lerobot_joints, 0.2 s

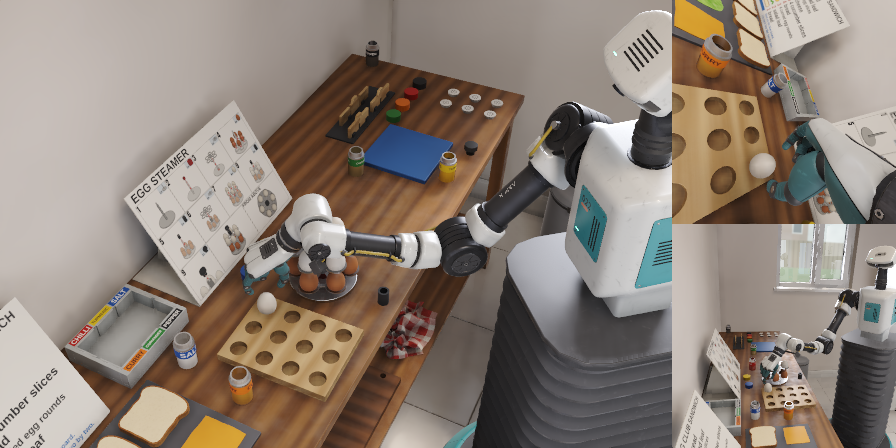R joints 32 6 81 0 -72 -11, 610 -303 89, 2 -21 -98, 99 11 0, 33, tips 15 14 124, 15 80 125, 7 43 74, -10 40 66, -21 39 60. Torso joints 325. Base. Camera 684 818 1268, -15 -73 -67, -98 21 -1
{"j1.pos": 32.0, "j2.pos": 6.2, "j3.pos": 81.0, "j4.pos": 0.3, "j5.pos": -71.7, "j6.pos": -11.3, "grip.pos": 34, "thumb_x.pos": 15.4, "thumb_y.pos": 13.7, "thumb_z.pos": 124.4, "index_x.pos": 15.1, "index_y.pos": 79.9, "index_z.pos": 125.4, "middle_x.pos": 6.5, "middle_y.pos": 43.2, "middle_z.pos": 73.9, "ring_x.pos": -9.8, "ring_y.pos": 40.3, "ring_z.pos": 66.3, "little_x.pos": -21.1, "little_y.pos": 38.8, "little_z.pos": 59.9, "t1.pos": 325.4, "forward.pos": 0.0, "left.pos": 0.0, "turn_left.pos": 0.0}

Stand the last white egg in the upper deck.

{"j1.pos": 30.9, "j2.pos": 5.9, "j3.pos": 76.5, "j4.pos": -0.1, "j5.pos": -65.9, "j6.pos": -11.1, "grip.pos": 35, "thumb_x.pos": 15.5, "thumb_y.pos": 13.8, "thumb_z.pos": 124.5, "index_x.pos": 15.1, "index_y.pos": 80.0, "index_z.pos": 125.4, "middle_x.pos": 6.5, "middle_y.pos": 43.4, "middle_z.pos": 73.3, "ring_x.pos": -9.8, "ring_y.pos": 40.3, "ring_z.pos": 65.7, "little_x.pos": -20.9, "little_y.pos": 38.7, "little_z.pos": 59.9, "t1.pos": 325.4, "forward.pos": 0.0, "left.pos": -0.1, "turn_left.pos": 0.0}
